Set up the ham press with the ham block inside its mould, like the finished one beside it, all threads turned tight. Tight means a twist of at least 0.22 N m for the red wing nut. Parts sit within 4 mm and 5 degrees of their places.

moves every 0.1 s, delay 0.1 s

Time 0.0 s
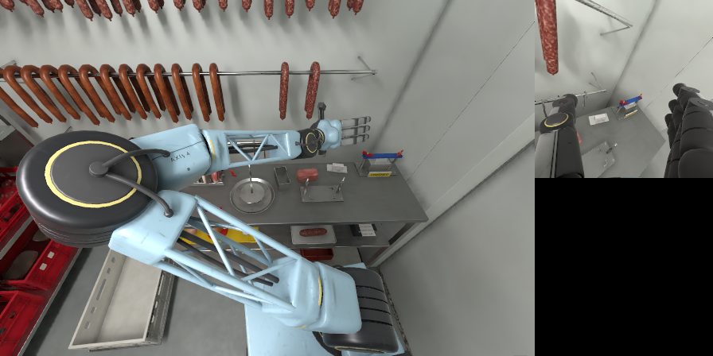C550 R567620412566529570575464444152t500408676i530590678m500590678r470590678e446554288

hold
R500504502496497499500t500503500i500497500m500497500r500497500
R499511504489494498500t500507500i500493500m500493500r500493500
R499516506484491498500t500510500i500490500m500490500r500490500
R499517508482490498500t500510499i500490499m500490499r500490499
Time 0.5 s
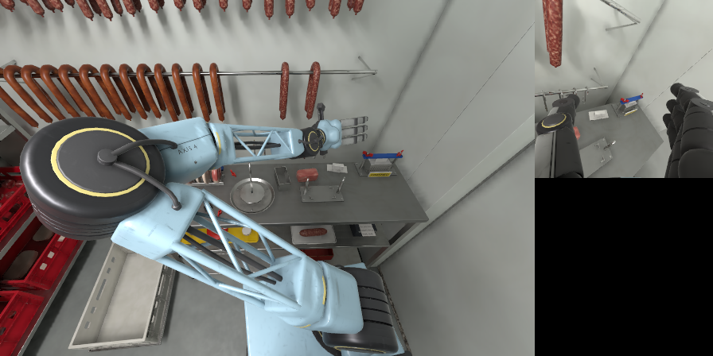C550 R566623413563535570577458452148t500413677i530584679m500584679r470584679e449550289

R498516508482491499500t500509499i500490499m500490499r500490499
R498517508481491500500t500507500i500490500m500490500r500490500
R498517508481491501500t500506500i500490500m500490500r500490500
R499517508481492502500t500507500i500490500m500490500r500490500
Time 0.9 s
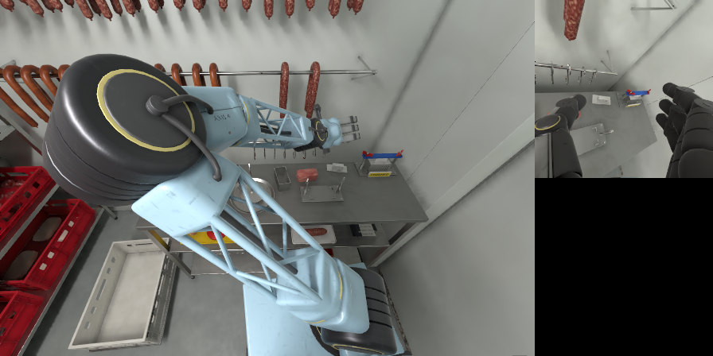C550 R565630416554551567581447474124t500423676i530571678m500571678r470571678e464536292

R499517508481492502500t500507500i500489500m500489500r500489500
R498517508481491503500t500508499i500489500m500489500r500489500
R499516507483491504500t500508499i500489500m500489500r500489500
R500515507484491505500t500509499i500489500m500489500r500489500
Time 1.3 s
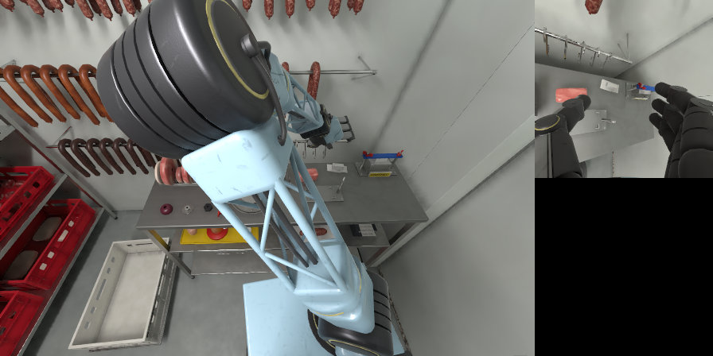C550 R564637419546569557584446498102t500432676i530558678m500558678r470558678e482525297

R498514507485491505500t500509500i500489500m500489500r500489500e548483517
R498513507486492506500t500510500i500495500m500495500r500495500e541488517
R498513506487492506500t500511500i500495500m500495500r500495500e535493518
R499513506488491506500t500510500e532495518
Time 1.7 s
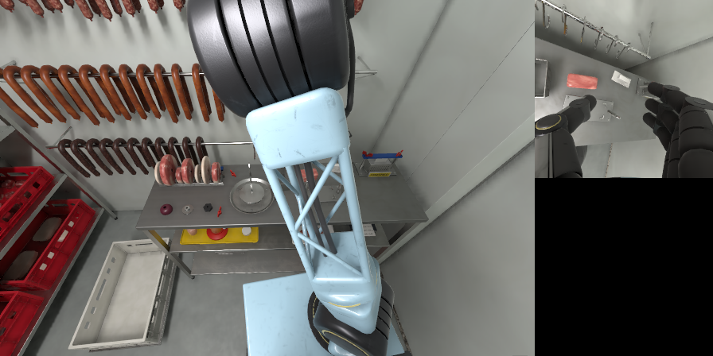C550 R563643422535582546586453518082t500442676i530547678m500547678r470547678e500518304

R499513506489491506500t500504500i500499500m500499500r500499500e528498518
R499513506489491506500t500507500i500495500m500495500r500495500e523500520
R498514507489489507500t500502500i500499500m500499500r500499500e520503523
R498515508489487507500t500504500e516506526
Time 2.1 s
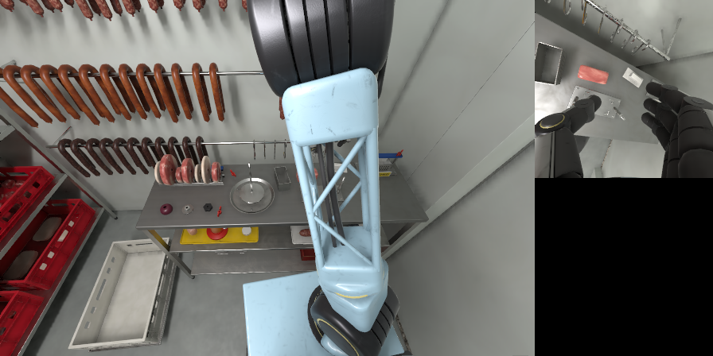C550 R562649424523590536586464536070t500450676i530544678m500544678r470544678e511517312

R499517508489486508500e514509528
R499517507490486508500e516509528
R499517507491485508500e519509528
R499517508491484507500t500501500
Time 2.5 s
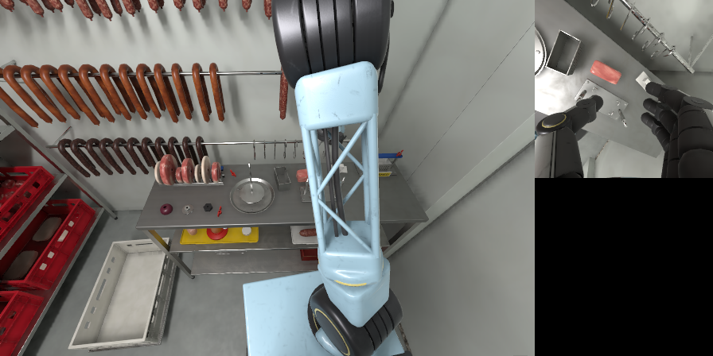C550 R561656427506597524578481559068t500452676i530544678m500544678r470544678e518521325

R499518508492483507500
R498519508493482507500
R499518507494481507500
R499518508495481507500
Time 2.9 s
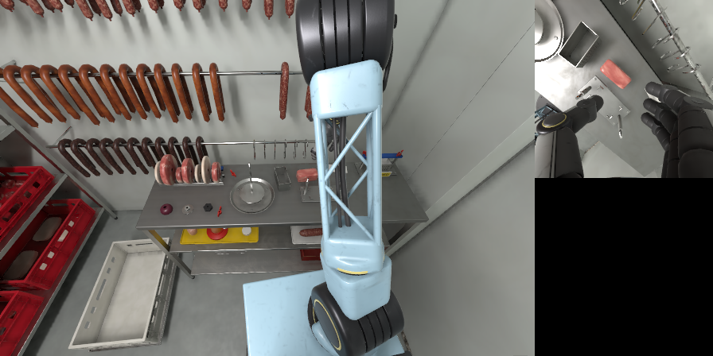C550 R560663430494599515565493576068t500453676i530544678m500544678r470544678e524525334

R498519508496481506500
R498519508497481506500
R498518508497481505500
R498518508498481505500
